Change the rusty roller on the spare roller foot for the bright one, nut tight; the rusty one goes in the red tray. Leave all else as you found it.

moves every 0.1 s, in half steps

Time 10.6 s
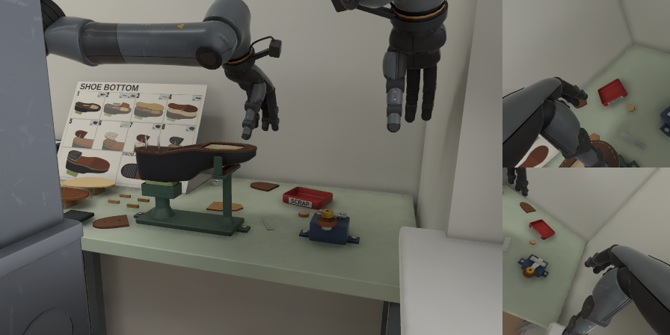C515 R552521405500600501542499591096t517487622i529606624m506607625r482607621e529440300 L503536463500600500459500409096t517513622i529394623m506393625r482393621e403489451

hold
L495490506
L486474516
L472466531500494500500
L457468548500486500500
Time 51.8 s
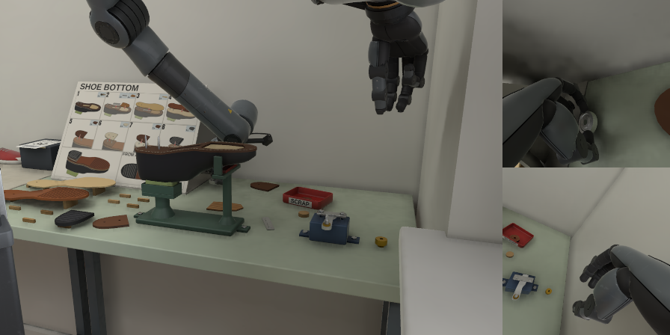C515 R552517416499600500565500576032t517522624i526571625m506571624r487540566e528479308 L475583531475597493542504409016t517477608i526433609m506456570r487459562e434483475

L534452498500506500500m500500497r500500497e490486517
L552444489500510500500m500500497r500499498e497486516
L567440476500514500500t501497498m500500497r500499498e505488513
L573440466500518500500t501496498i500506498m500499498e511490510
L573448457500524500500t501495498i500507497m500499498r500499498e510492507
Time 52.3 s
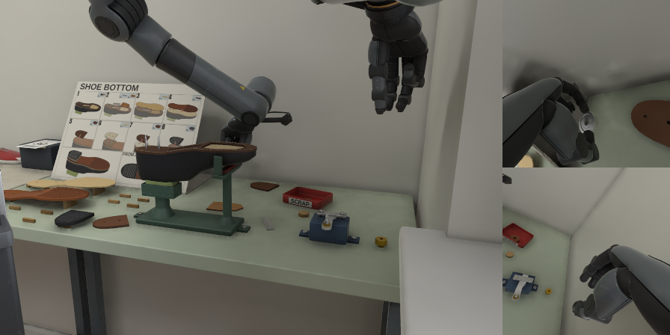C515 R552516416499600500565500576032t517522624i526571625m506571624r487540566e528479308 L490568527475597496532504405016t517477608i526433609m506456565r487458558e433479478

L568460446500530500500i499508497e506496505
L561472436500534500500t501494497r500499499
L558482428500536500500
L553490419500536500500
L551496411500536500500
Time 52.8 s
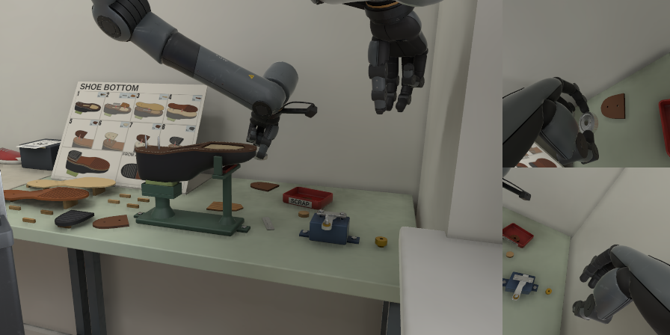C515 R552516416499600500565500576032t517522624i526571625m506571624r487540566e528479308 L505561511474597503504505400016t517477608i526433609m506455564r486457557e435480478

L546500407500534500500e512506488
L543500403500534500500e516506490
L540498406500534500500e515508487
L535500406497536501500e514510484
L533498407498536499500e513506486
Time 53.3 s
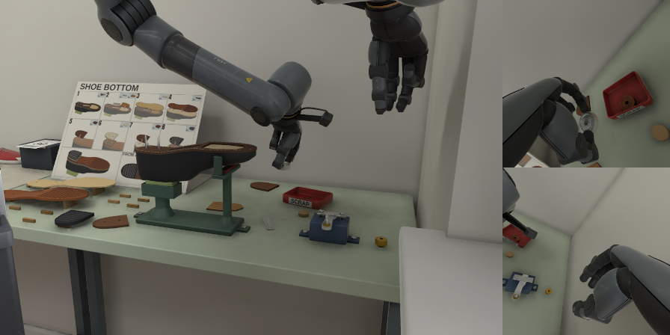C515 R552517416499600500565500576032t517522624i526571625m506571624r487540566e528479308 L517560486476596512472505404016t517477608i526432609m506455564r486457557e439482474

L531498406498534499500e516506485
L529498405500534500500e518508484
L528498403500536500500e519508483
L525498404500536500500e519506483
L524498407498536499500e519504483
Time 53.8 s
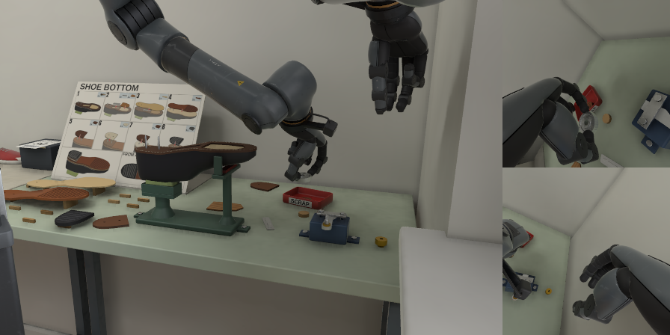C515 R552516416499600500565500576032t517522624i526571625m506571624r487540566e528479308 L526560458482596520439505421016t517477608i526432609m506455564r486457557e444484469

L521500417498536499500e518502486
L517502426500534500500e517502488
L515506430500528500500e519504483
L517508435498522499500
L515512450498512499500
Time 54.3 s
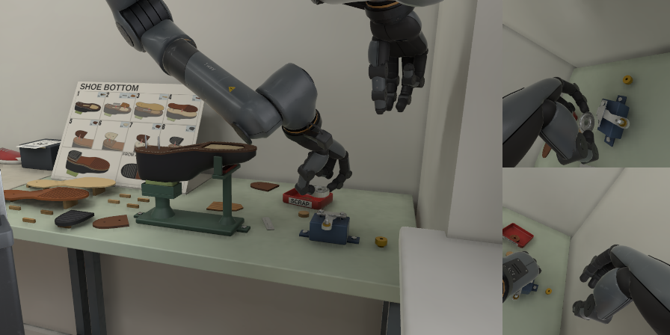C515 R552516416499600500565500576032t517522624i526571625m506571624r487540566e528479308 L531561438488597524419505442016t517477608i526432609m506455564r486457557e449485464

L510514465500504500500
L503510484
hold
L500500500
hold
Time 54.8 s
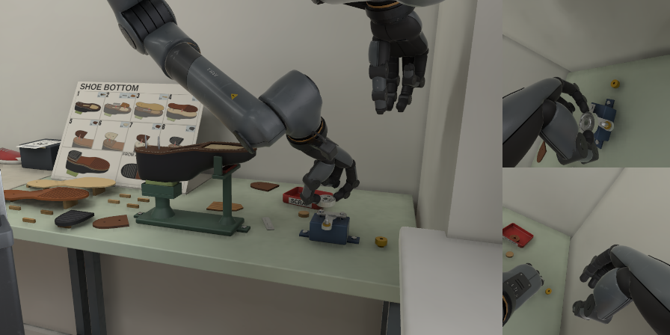C515 R552516416499600500565500576032t517522624i526571625m506571624r487540566e528479308 L533563433489596524418505443016t517477608i526432609m506455564r486457557e451486461

L500502500
L503514499
L504526495498500499500
L504526497
L503522499
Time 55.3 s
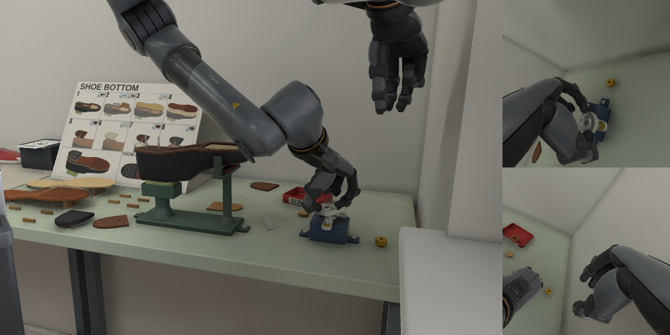C515 R552517416499600500565500576032t517522624i526571625m506571624r487540566e528479308 L534567433489597523418504443016t517477608i526432609m506455564r486457557e452487458

L501520498
L500518500
L500518500
L500518500
L502514501
